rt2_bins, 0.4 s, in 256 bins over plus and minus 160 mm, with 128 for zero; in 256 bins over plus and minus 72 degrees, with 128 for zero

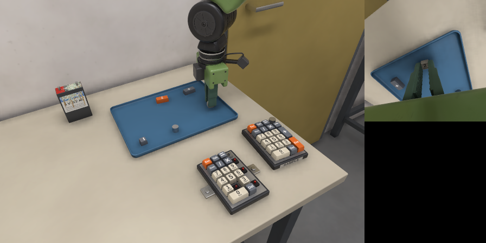R 765 -151 10, 0 0 -100, -51 86 0, 15. Base. Camera 655 434 452, 24 -72 -65, -96 -28 -5

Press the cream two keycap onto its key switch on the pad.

0 128 128 133 128 128 128 255 128 128 128
